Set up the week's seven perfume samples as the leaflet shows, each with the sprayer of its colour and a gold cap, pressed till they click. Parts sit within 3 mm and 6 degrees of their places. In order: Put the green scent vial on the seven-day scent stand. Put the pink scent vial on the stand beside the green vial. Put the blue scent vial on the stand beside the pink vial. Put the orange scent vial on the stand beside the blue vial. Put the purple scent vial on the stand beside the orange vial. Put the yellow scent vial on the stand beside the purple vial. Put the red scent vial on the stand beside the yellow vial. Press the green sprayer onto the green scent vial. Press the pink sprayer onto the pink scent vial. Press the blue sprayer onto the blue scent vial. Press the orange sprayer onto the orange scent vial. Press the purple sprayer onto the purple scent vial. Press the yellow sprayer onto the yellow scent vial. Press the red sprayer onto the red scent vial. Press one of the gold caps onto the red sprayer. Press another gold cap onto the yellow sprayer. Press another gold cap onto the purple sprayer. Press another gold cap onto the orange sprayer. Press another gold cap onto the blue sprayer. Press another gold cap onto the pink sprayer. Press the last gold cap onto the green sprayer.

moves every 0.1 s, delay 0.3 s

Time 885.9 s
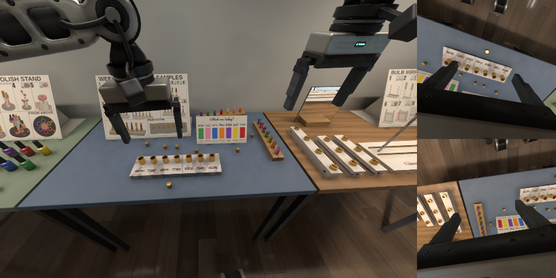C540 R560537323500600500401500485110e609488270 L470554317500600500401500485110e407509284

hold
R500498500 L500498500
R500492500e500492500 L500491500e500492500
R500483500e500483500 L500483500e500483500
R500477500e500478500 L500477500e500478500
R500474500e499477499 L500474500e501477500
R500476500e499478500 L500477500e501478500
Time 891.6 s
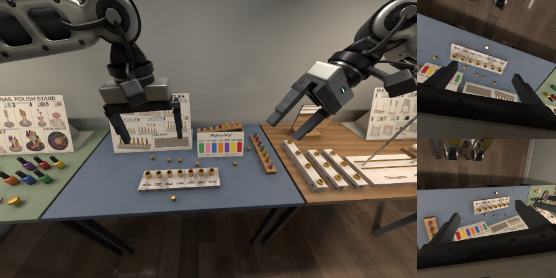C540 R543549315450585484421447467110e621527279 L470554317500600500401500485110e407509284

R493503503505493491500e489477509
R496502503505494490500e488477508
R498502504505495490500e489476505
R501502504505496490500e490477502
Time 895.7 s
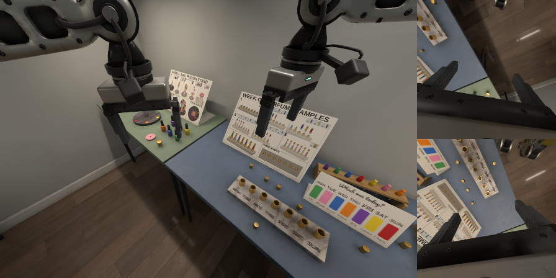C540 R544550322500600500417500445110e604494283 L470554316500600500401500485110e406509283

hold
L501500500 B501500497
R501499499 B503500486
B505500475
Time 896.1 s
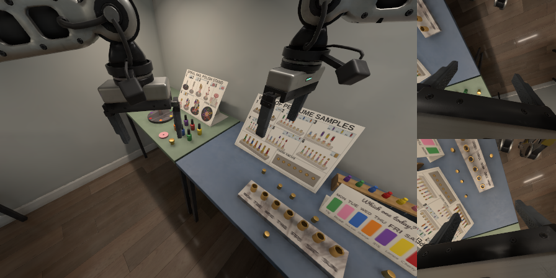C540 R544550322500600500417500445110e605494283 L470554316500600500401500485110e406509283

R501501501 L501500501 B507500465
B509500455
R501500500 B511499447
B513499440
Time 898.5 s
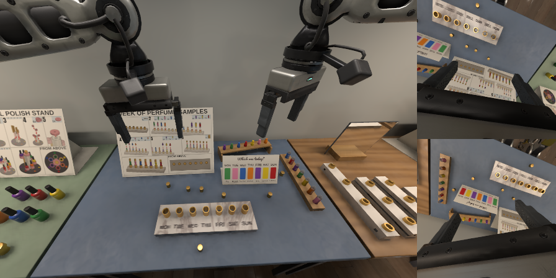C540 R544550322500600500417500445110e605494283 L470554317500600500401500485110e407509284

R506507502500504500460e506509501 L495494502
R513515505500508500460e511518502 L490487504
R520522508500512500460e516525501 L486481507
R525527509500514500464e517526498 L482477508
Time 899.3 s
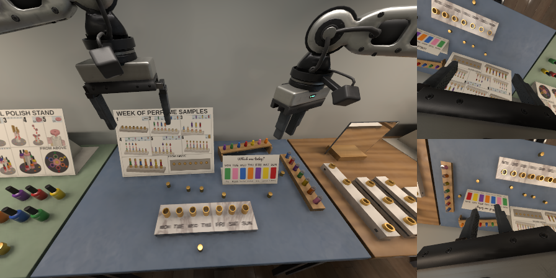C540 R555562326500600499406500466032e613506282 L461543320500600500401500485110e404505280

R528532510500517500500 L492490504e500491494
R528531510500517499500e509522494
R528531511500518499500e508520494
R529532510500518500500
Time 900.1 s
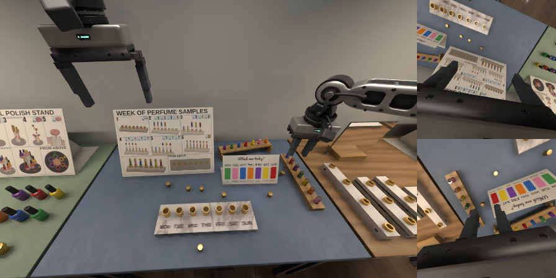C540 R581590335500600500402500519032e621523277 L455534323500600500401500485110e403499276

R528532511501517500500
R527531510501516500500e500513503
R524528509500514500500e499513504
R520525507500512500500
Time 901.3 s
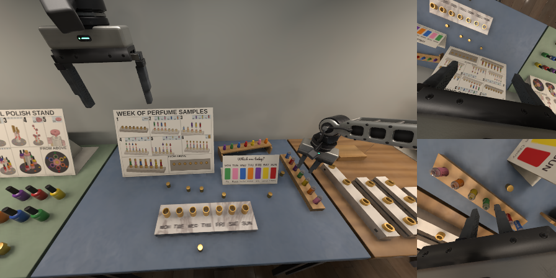C540 R603619343500600500421500561032e620533280 L455535323500600500401500485110e403499276

R501519500 L500500500
R500515501
R500510501
R500506500
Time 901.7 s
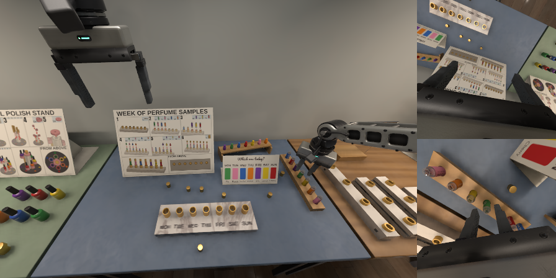C540 R603625343500600500421500561032e619534281 L455535323500600500401500485110e403499276

hold
hold
hold
R500500500500500500468
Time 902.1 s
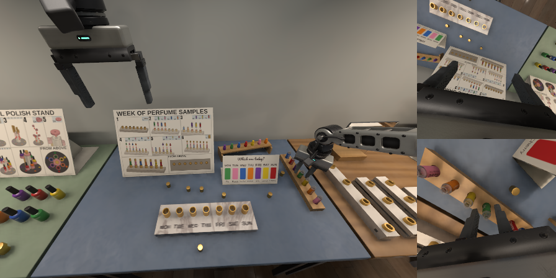C540 R603628343500600500421500561032e619535283 L455535323500600500401500485110e403499276

hold
hold
hold
R500492500
R500478500
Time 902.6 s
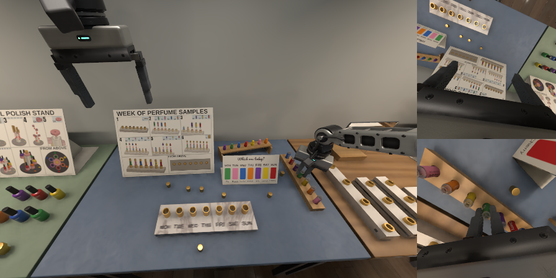C540 R603628343500600501421500561014e619535283 L455535323500600500401500485110e403499276

R494471499
R482472497
R468477495
R456482493e495491507
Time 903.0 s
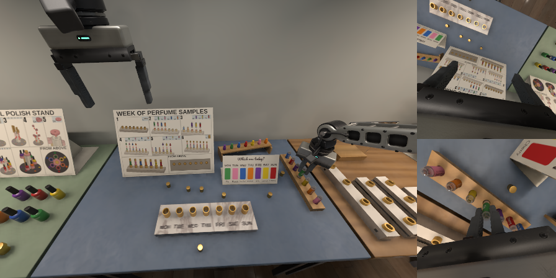C540 R602620343500600501421500561014e620533280 L455535323500600500401500485110e403499276

R449487489e492491512
R448491486
R449495482
R450498479
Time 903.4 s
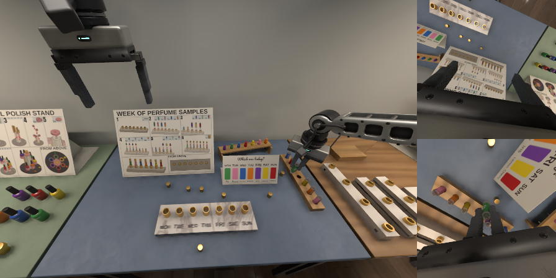C540 R584612339501600501421500561014e619530282 L455535323500600500401500485110e403499276

R450501478
R450503478e481497522
R449503479e477496525
R449503481e473497527
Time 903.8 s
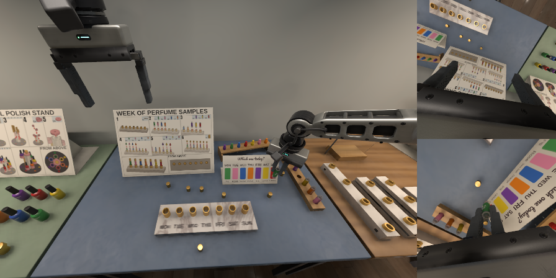C540 R562610331501600501421500561014e614529289 L455534323500600500401500485110e403499276

R448502483
R447502486
R447501488
R447499489e457502523
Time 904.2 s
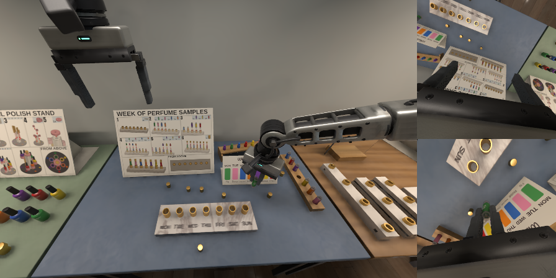C540 R539612322501600501421500561014e601528301 L455535323500600500401500485110e403500276

R447498488e454501520
R447497488e451500517
R447497487
R447497486500500501500
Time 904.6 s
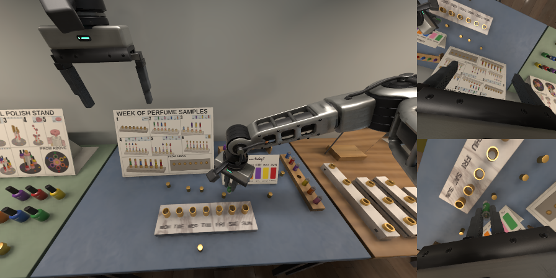C540 R515611317501600500421500561014e582528312 L455534323500600500401500485110e404499276

R448496485
R448494485
R449494486
R451495486
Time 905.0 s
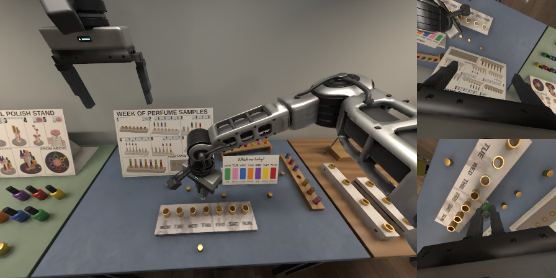C540 R492610311500600500421500561014e559531316 L455535323500600500401500485110e403500276

R458497488
R469500491
R481503495 L500500500
R492504499
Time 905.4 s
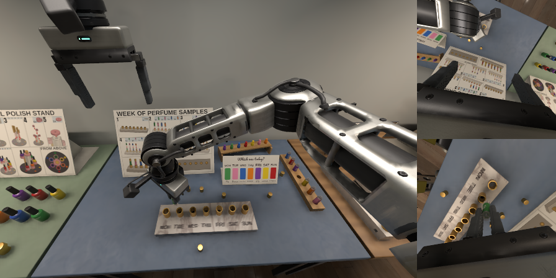C540 R471608305500600500421500561014e539533315 L455535323500600500401500485110e403499276

R499504500
R501502500
hold
hold
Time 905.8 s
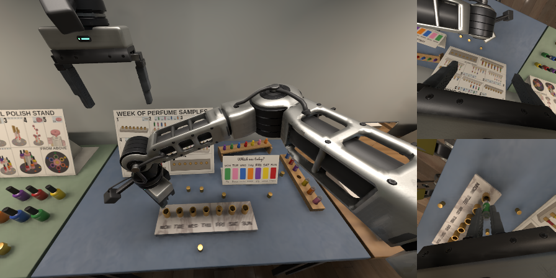C540 R465610304500600500421500561014e534534313 L455535323500600500401500485110e403500276

R501507500
R501515501
R500516500
R500514500
R500516500
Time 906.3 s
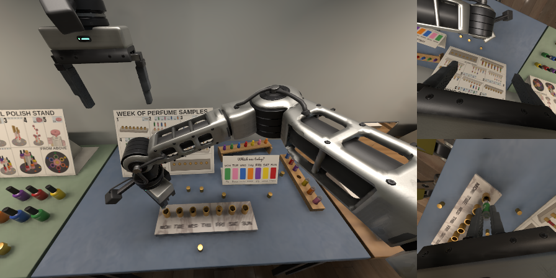C540 R466612304500600500421500561014e534536313 L455535323500600500401500485110e403500276

R500517500
R500516500500500500500
R500511501
R500506500
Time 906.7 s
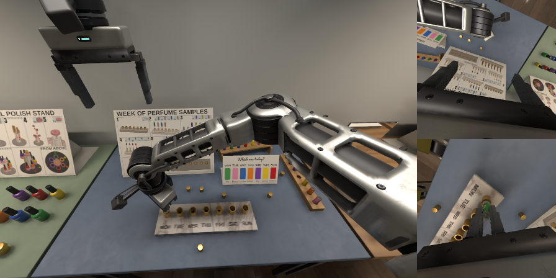C540 R466619304500600500421500561014e533540313 L455535323500600500401500485110e403500276

hold
hold
R500501500500500500517
hold
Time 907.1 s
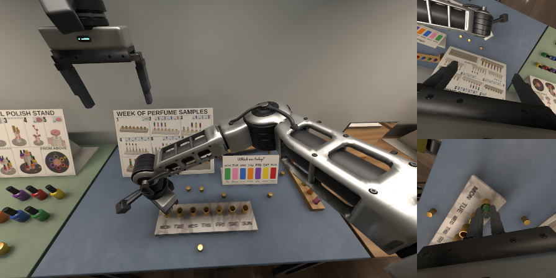C540 R466623304500600500421500561014e533542312 L455535323500600500401500485110e403500276

hold
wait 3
R500498500
R500488500
R502478501e504483503
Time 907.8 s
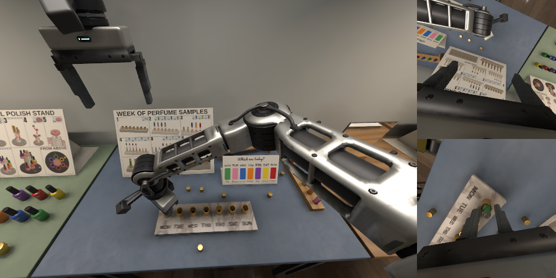C540 R466623304500600500421500561031e533542312 L455535323500600500401500485110e403500276

R512473501
R524474502500501500500
R539484503
R550496504500501500500
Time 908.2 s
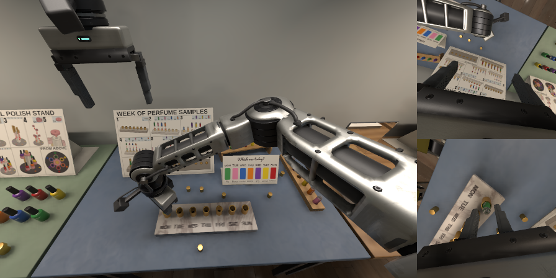C540 R467617304500600500421499561031e536536314 L455535323500600500401500485110e403499276

R554501505
R555501504499501499500
R555501504499502499500
R555501504
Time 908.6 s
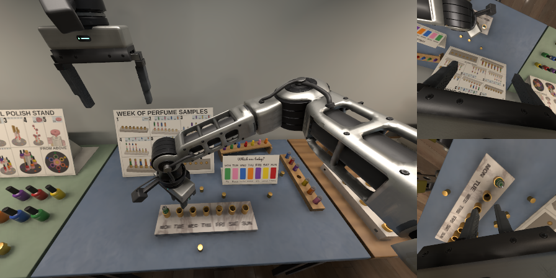C540 R485611306499600501422499562031e555531317 L455535323500600500401500485110e403499276

R554501503e553494487
R554501504500501499500e551493483
R555501504e551495478
R555502504500501500500e552496472
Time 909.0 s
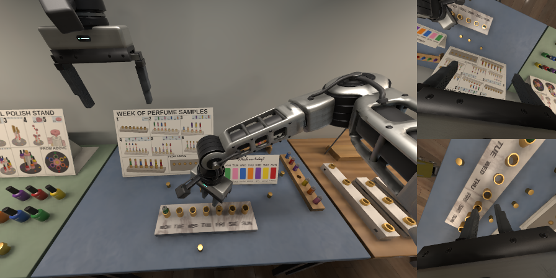C540 R510611307499600500423499564031e579528313 L455535323500600500401500485110e403500276

R555503504
R554501504500501499500
R554501504
R554502504500501499500e542512453
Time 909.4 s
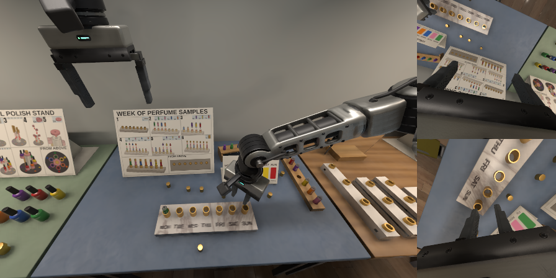C540 R534611309499600500424499565031e603527300 L455534323500600500401500485110e403499276

R555502504500502499500e537511450
R556503503e530510451
R554503504500501500500
R554503504
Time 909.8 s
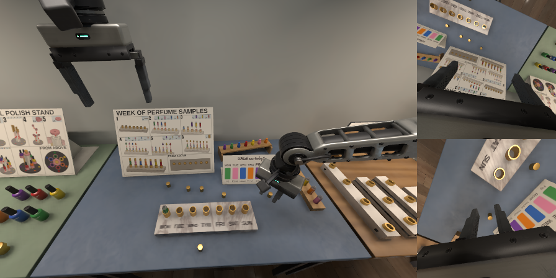C540 R558612310499600500425499566031e621531279 L455534323500600500401500485110e403499276

R554503504500501499500
R552505505
R546506505
R538507505
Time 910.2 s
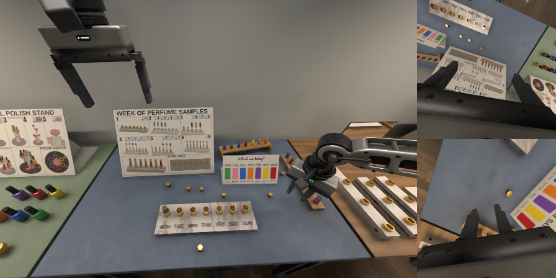C540 R582614312499600500426499567031e629534259 L455535323500600500401500485110e403499276

R527509504
R517509503
R508505501
hold
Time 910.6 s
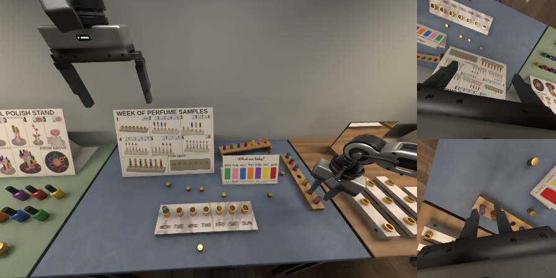C540 R601616314500600500426500568031e630535253 L455535323500600500401500485110e403499276

R500500500
hold
R500502500
R500510500
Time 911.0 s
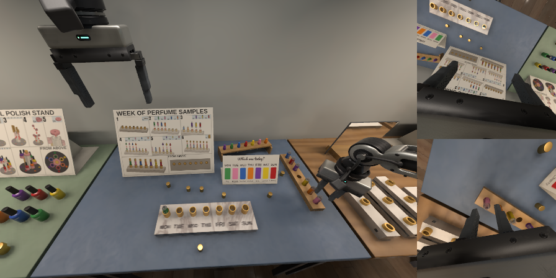C540 R604618314500600500426500568031e630535253 L455535323500600500401500485110e403499276

R500518500
R500519500
R501515500
R500510500
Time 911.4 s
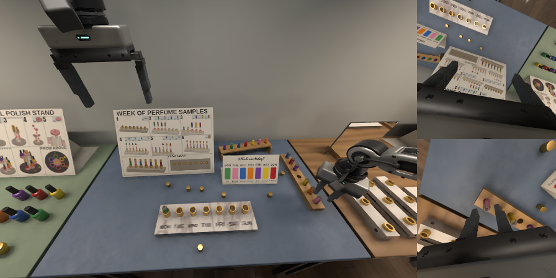C540 R604623314500600500426500568031e630535255 L455535323500600500401500485110e403499276

R500506500
hold
hold
hold
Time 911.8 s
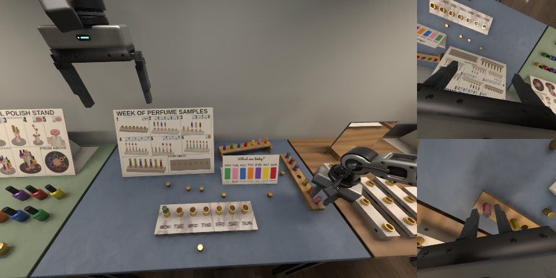C540 R604628314500600500426500568031e629535257 L455535323500600500401500485110e403499276

R500500500500500500468
hold
hold
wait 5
R500492500
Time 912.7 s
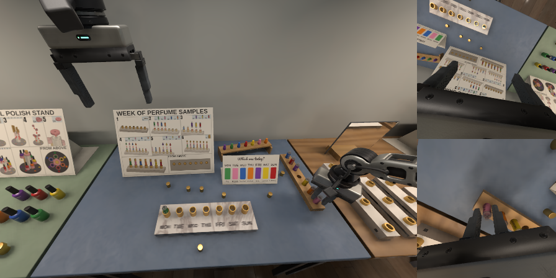C540 R604628314500600500426500568015e629535257 L455535323500600500401500485110e403499276

R500478500
R493472499
R482475498
R468483497500501500500
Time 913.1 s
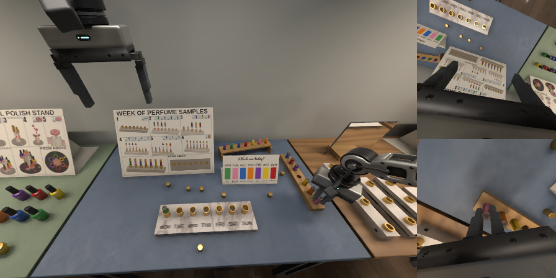C540 R604625314500600500426500568015e630535255 L455535323500600500401500485110e403499276

R456490496
R449494495499501500500
R447494495
R447494495500501501500
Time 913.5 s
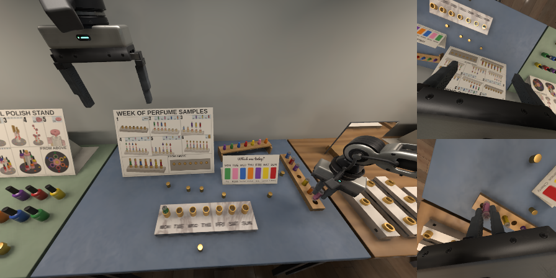C540 R594615313500600501427500568015e629535257 L455535323500600500401500485110e403499276

R448494496500502501500
R448494496e480495544
R447494496
R447494497500501500500
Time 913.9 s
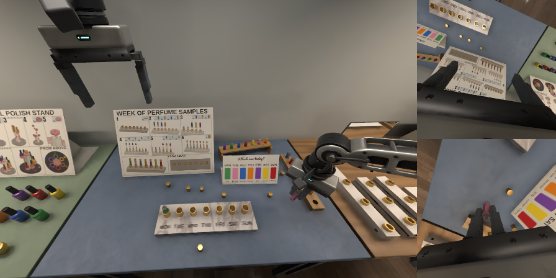C540 R571613311500600500428500569015e624534273 L455535323500600500401500485110e403499276

R447496496
R447496496500501501500
R448496496500502501500e457499538
R448496496e453498534
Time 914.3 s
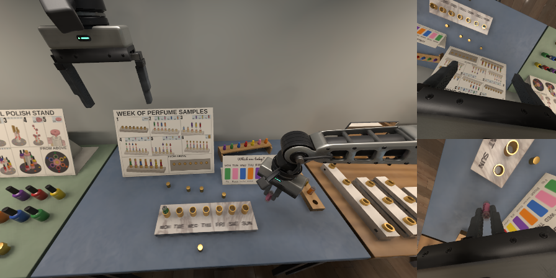C540 R547610310501600500429501571015e610533293 L455535323500600500401500485110e403499276

R447497496e451501529
R447498495500501501500e448502525
R447498496e449502520
R447497496500501501500e448505515 Le500501500
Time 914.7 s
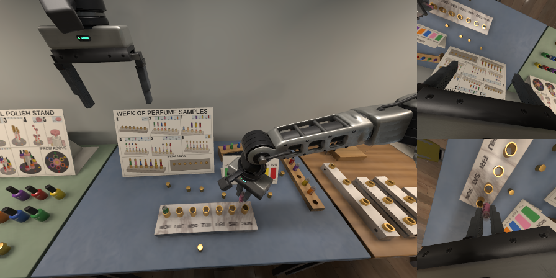C540 R524609308500600500430501572015e590533309 L455535323500600500401500485110e403499276

R447498496500501500500
R449498496500501500500
R451498496
R459500497501501501500
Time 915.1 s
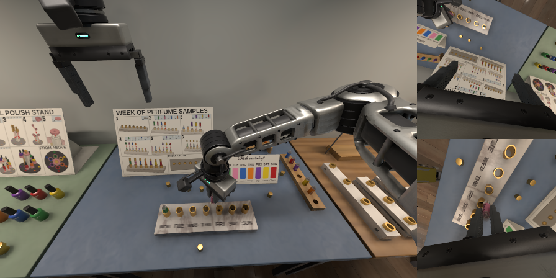C540 R500607306500600500432500573015e566534316 L455534323500600500401500485110e403499276

R470504498
R482506499
R493505500
R499503500
